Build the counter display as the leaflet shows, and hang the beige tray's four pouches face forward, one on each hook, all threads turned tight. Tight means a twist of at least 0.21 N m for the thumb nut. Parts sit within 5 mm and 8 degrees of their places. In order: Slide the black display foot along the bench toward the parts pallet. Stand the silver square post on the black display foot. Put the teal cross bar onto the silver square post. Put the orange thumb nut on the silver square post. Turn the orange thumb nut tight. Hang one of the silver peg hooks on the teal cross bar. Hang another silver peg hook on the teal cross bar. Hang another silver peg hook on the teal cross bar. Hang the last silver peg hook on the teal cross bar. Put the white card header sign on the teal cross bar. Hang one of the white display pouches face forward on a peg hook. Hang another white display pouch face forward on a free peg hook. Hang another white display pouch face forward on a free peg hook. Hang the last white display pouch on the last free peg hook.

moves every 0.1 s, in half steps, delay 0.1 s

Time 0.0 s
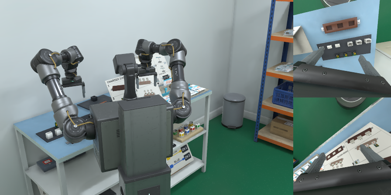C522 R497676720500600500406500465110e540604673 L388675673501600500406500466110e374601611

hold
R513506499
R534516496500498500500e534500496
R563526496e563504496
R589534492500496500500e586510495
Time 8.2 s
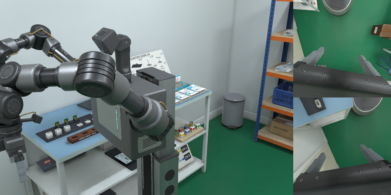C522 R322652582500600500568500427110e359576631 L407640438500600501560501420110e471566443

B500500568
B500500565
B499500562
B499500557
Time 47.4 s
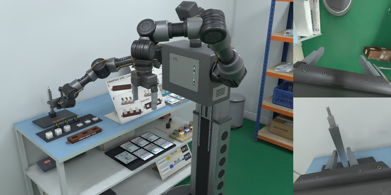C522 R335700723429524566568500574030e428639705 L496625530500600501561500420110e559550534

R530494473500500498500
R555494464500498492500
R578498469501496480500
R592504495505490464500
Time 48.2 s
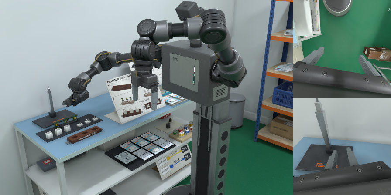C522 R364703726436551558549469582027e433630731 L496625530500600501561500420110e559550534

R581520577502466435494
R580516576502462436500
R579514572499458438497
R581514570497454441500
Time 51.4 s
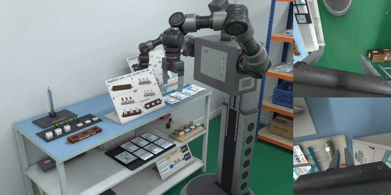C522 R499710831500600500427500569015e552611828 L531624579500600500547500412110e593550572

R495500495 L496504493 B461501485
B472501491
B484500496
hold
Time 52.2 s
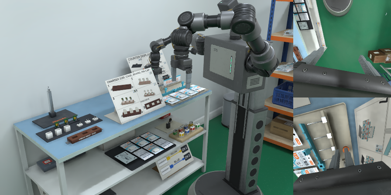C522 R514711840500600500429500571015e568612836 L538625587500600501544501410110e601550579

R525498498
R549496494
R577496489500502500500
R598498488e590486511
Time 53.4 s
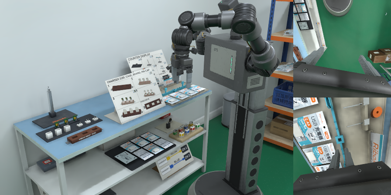C522 R558712837500600500430500572015e606605838 L538625587500600501544500410110e601550579

hold
hold
hold
hold
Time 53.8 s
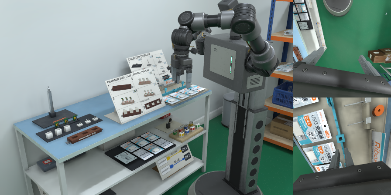C522 R558713837500600500430500572015e606605838 L538625587500600501544500410110e601550579

R500518500
R498540500
R498556500
R498558501e484542504
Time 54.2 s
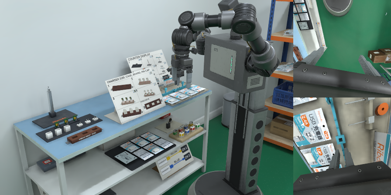C522 R558719837500600500430500572015e604609838 L538625587500600501544500410110e601550579

R500552502
R500544500
R502524500
hold
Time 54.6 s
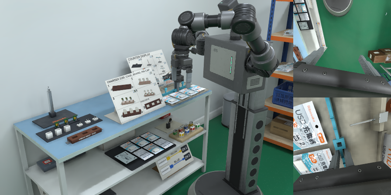C522 R558728837500600500430500571015e601615839 L538625588500600501544500410110e601550580

hold
R500500498500502500484
hold
R500500500
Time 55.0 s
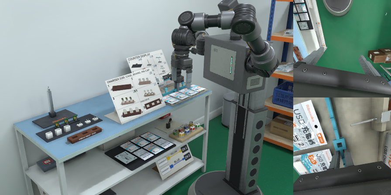C522 R558728837500600500431500572007e601615839 L538625587500600501544500410110e601551580

hold
hold
hold
R500476500
R498450500
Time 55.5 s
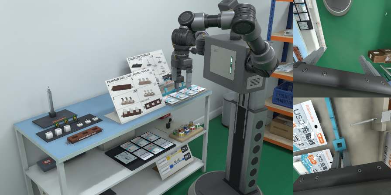C522 R558727837500600500431500572007e602614839 L538625588500600501544500410110e601551580

R487424503500502500500e511456497
R471410507500504500500e503456497
R447406513500508500500e480460499
R431414517500510500500e461468500
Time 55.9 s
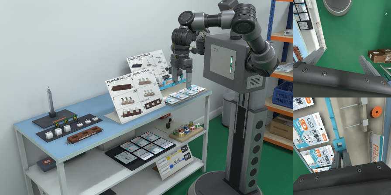C522 R553710839500600500433500574007e602605838 L538625587500600501544500410110e601550579

R418424520500512500500e444478502
R420434521500512500500
R431446517500508500500
R452462510500506500500
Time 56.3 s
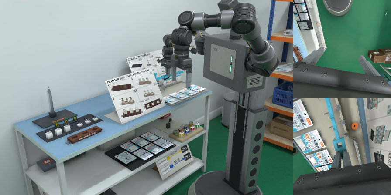C522 R537696843500600500439500579007e592601838 L538625588500600500544500410110e601550579

R474480504
R491492502
hold
R500498500
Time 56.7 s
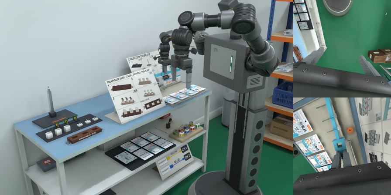C522 R533694843500600500440500580007e589600838 L538625587500600501544500410110e601550579

hold
B502500501
B510500504
B522500509
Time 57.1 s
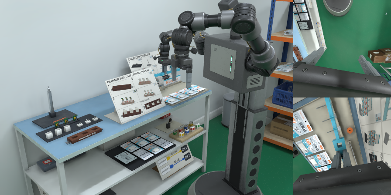C522 R532694843500600500439500580007e587600837 L538624587500600500545500410110e600550578

B533500513
B543501518
B553501521
R495498495 B560501523
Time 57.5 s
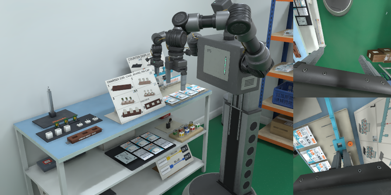C522 R510694829500600500436500577007e565600827 L527625574500600500549500413110e591550569

L499502496 B565501524
B567502526
B568502526
B567502525
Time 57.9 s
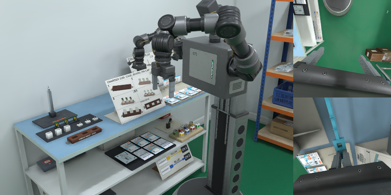C522 R475694806500600500430500572007e531600808 L511625553500600501555500416110e575550552

B565502523
B560501521
B552501518
R505498503 B543501516
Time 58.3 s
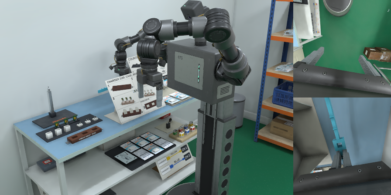C522 R446694783501600500426500567007e502600788 L498625532500600501560500420110e562550536

B533501513
B522501507
R505496503 B511500503
B507500500
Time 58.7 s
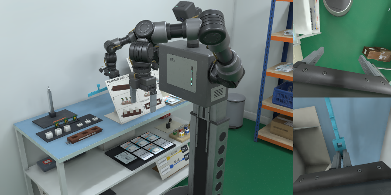C522 R435694773501600500424500565007e490600780 L494625524500600501562501422110e558550530

B513500499
B524500499
B535500499
B545500499
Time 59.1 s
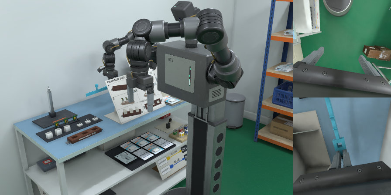C522 R429694769500600500424500565007e484600775 L488624520500600500562500422110e551550524

B554500498
B560500497
B565500497
B569500497
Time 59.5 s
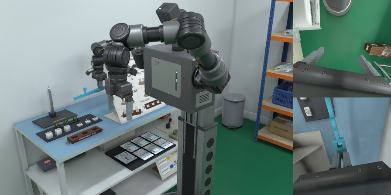C522 R410694753500600500424500566007e465600759 L468625504500600501562500421110e531550509

B570500497
B568500497
B565500497
B561500497
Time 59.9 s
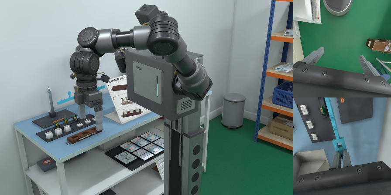C522 R388694736500600500425500566007e443600742 L443625486500600501561500421110e507550491

B553500498
B546500498
B536500498
B525500499
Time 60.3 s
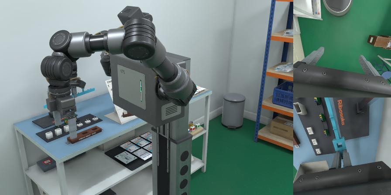C522 R373694725501600500425500567007e429600731 L427625474500600501561500421110e491550479

B514500500
hold
hold
hold
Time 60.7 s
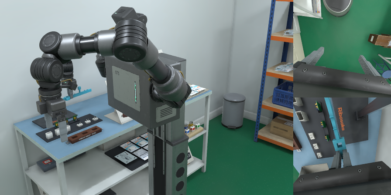C522 R371694723500600500426500567007e426600729 L424625473500600501561500420110e488550477

hold
hold
hold
hold
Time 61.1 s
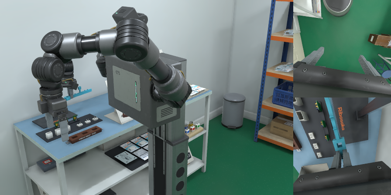C522 R371694723500600500425500567007e426600728 L424625472500600501561500421110e488550477

hold
hold
L500500500
R498496500
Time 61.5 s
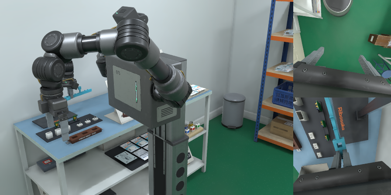C522 R371694723500600500425500567007e426600728 L425625473500600501561500421110e488550477

R488486499e489486495 L500500498
R473472499e474472489
R456454501e457458481
R444442502e454458478
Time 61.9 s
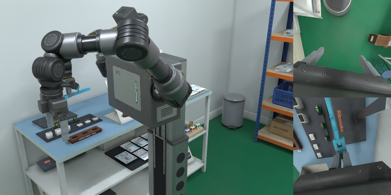C522 R366689723500600500425500567007e422595726 L425625473500600501561500421110e488550477

R434436502500502500500e449460474
R432434501e442454467
R435436502500502502500e443448463
R442442502500502502500e448452462
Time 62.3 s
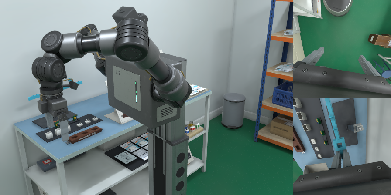C522 R353676723501600500426501567007e410586720 L425625473500600501561500421110e488550477

R452452500e457462466
R467466500
R482482499
R494492500
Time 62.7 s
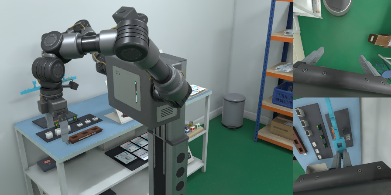C522 R345669723500600500427500568007e404581715 L424625472500600501561500421110e488550477

hold
hold
hold
hold
hold
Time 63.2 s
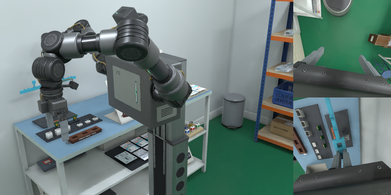C522 R345669723500600500427500568007e404581715 L425625473500600501561500421110e488550477

hold
R497498503
R494500507
R492502508
R492502508
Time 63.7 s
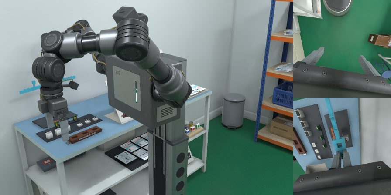C522 R344669724500600500427500568007e403582714 L425625473500600501561500421110e488550477

R492500506
R492500508502498500500
R494500509
R494500509
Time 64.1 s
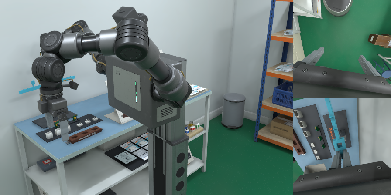C522 R342670726500600500426500567007e401583713 L425625473500600501561500421110e488550477

R492500506
R492502506
R495504505
R498508501
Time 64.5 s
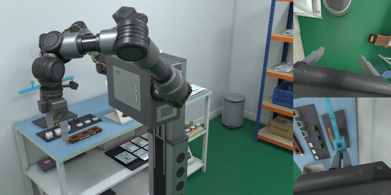C522 R341671727500600501426500567007e399583713 L425625473500600501561500421110e488550477

R500510500
R502510499
R502508499
R502508500
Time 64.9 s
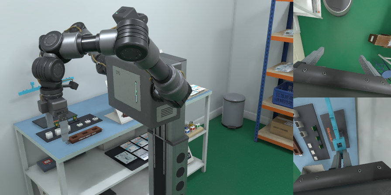C522 R341673727500600501426500567007e399585713 L425625473500600501561500421110e488550477

R500510500
R500510500
R500510498
R500510498
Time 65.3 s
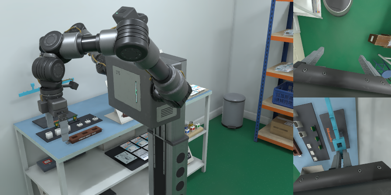C522 R341675727500600501426500567007e398586713 L425625473500600501561500421110e488550477

R500510498
R502508500
R502508500
R500510500
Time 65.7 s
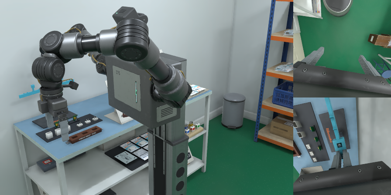C522 R341678727500600501426500567007e398587713 L425625473500600501561500421110e488550477

R500510498
R500510500
R500508500
R502510500
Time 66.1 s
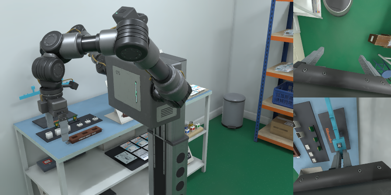C522 R341680727500600500426500567007e398588714 L425625473500600501561500421110e488550477

hold
R500500502500500500500
R498500501
hold
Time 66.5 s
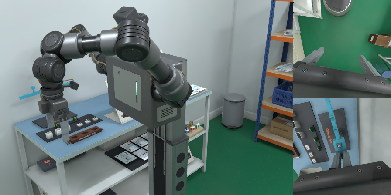C522 R341680727499600500426499567007e398588714 L425625472500600501561501421110e488550477

hold
hold
hold
R500502500500500498510
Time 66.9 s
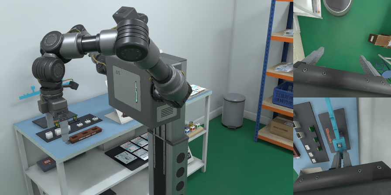C522 R341680727499600500426499567007e398588714 L425625472500600501561500421110e488550477

R500502500500500498509
hold
hold
R500494498
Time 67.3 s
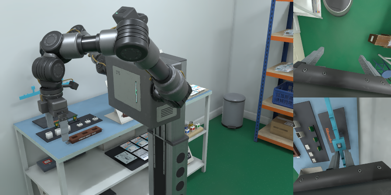C522 R341680727500600500426500567016e397589713 L425625473500600501561500421110e488550477

R500476498
R505456497500502500506
R520448485500512500500
R540454467500524500512
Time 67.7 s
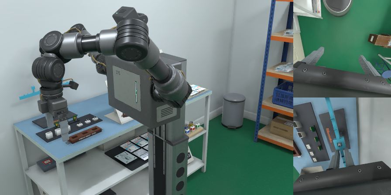C522 R341674727500600501427500568021e400584713 L425625473500600501561500421110e488550477

R550472457500534500500
R552492458500536500505
R550506457500536500500
R545512462498534500503
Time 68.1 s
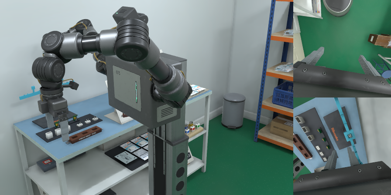C522 R351670719500600501444499583033e410580718 L425625472500600501561501421110e488550477

R537510468498528500500
R526506478500520500500
R516502487500512500500
hold
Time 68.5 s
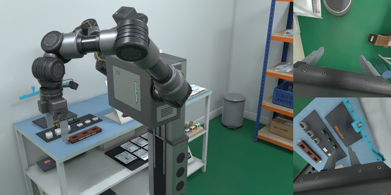C522 R358672713500600501460499592036e415580720 L425625473500600501561500421110e488550477

hold
hold
hold
B498500500
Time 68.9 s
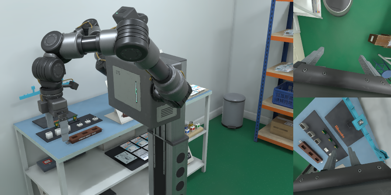C522 R358672713500600500461500592036e415581720 L425625473500600501561500421110e488550477

B492500498
B484500496
B475500494
B467500492
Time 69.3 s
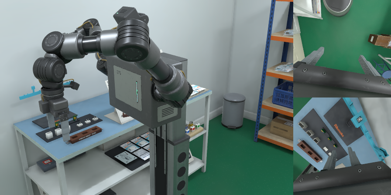C522 R362672716500600501462499592036e421581724 L427625475500600501560501420110e492550481

B459500490
B452500489
B446501487
B440501485
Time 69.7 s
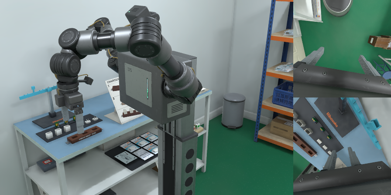C522 R380672731500600500464500593036e441581738 L438625489500600501558500418110e504550493

B435501485
B431501485
B429501483
B427501483
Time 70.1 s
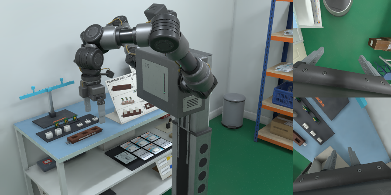C522 R409672754500600500469500595036e471581758 L455625508500600501554500416110e521550509

B427501483
B427501483
B428501483
B432501484
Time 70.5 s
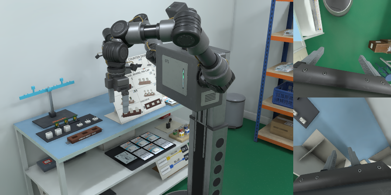C522 R441672776500600500473500596036e503581777 L476625529500600501550500413110e542550527

B436501484
B441501486
B445501488
B452501489
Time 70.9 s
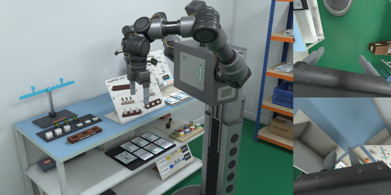C522 R471672795500600500478500598036e531581792 L494625546500600500546500411110e559550540

B459500491
B467500493
B474500495
B484500495
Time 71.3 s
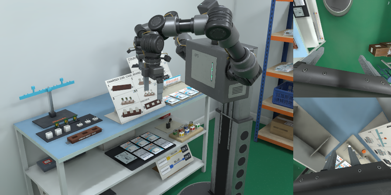C522 R489672805500600500480500598036e548581800 L506625556500600500544500410110e570550548

B492500498
hold
hold
hold
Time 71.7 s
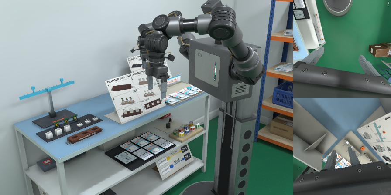C522 R493672807500600500481500598036e550581802 L508625558500600501543500410110e571550549

hold
hold
R513514516500508500500
R525530533500518500500
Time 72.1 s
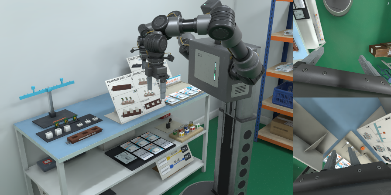C522 R493672807500600500481500598036e550581802 L508625558500600501543500410110e571550549

R537544551500528500500
R543554558500536502500
R545556559500540500500
R541556556500542500500
